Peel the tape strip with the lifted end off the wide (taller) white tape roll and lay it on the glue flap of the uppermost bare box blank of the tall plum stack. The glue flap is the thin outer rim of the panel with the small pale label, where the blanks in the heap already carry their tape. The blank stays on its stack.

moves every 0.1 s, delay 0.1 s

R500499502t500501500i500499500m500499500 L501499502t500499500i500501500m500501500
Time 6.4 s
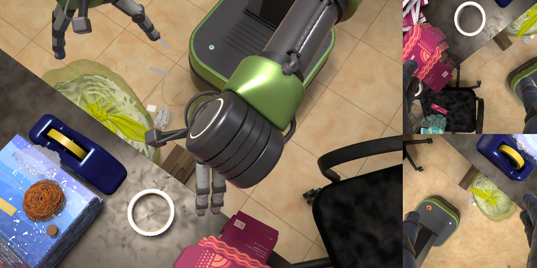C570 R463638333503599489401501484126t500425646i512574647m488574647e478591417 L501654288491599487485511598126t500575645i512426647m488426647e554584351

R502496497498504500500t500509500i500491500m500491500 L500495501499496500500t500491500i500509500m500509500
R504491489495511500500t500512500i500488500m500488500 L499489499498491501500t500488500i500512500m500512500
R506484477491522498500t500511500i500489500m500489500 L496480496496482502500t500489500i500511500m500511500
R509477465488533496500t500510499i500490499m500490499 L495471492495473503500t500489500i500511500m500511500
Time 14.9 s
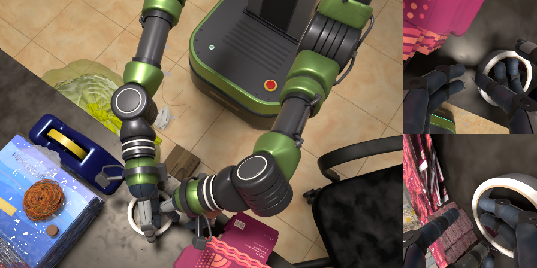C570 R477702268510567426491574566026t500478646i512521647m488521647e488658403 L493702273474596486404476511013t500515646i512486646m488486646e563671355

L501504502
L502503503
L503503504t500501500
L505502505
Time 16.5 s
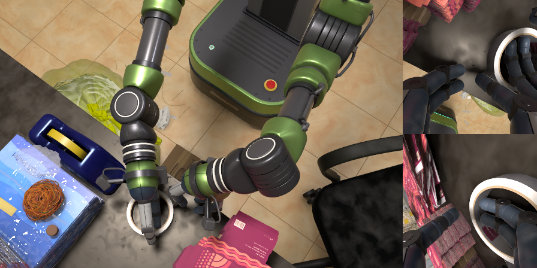C570 R477703267510568427491574567026t500478646i512521646m488521647e487656402 L496701281474596486404475511013t500516646i512486646m488486646e566678361

L492490512
L494495510
Ri500502501m500503501 L496497506
L498499503
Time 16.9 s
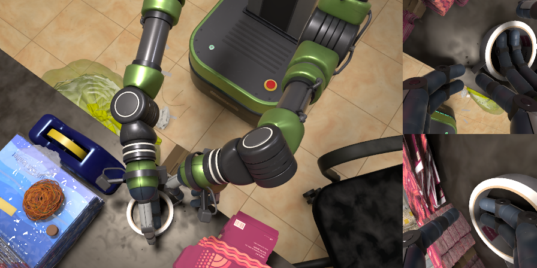C570 R477703267510568427491574567026t500478646i512521647m488521647e487656402 L494699284474596486404476511013t500516646i512486646m488486646e565678362

Ri500502500
hold
Rm500502500
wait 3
L499500500
hold
hold
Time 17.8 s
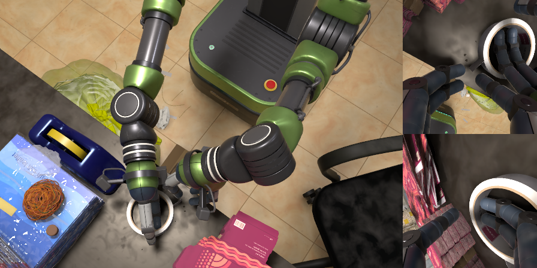C570 R477703267510568427491574567027t500478646i512522647m488522647e487656402 L494699284474596486404475511013t500516646i512486646m488486646e565678362

Rm500501500
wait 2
Ri500501500 L498503501500494500500
Ri500501500 L495506502500489500500
Ri500500501 L493509503500484500500
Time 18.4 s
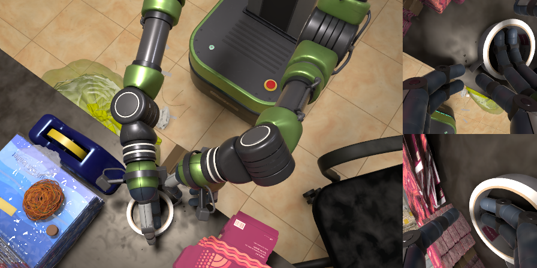C570 R477703267510568427491573567027t500478646i512522647m488522647e487656402 L493700284475596485403475507013t500516646i512486646m488486646e565679363

Ri500500501 L492510503500484500500
Ri500500501 L494511502500487500500
Ri500500499m500501500 L496512502
Ri500500499 L498510501
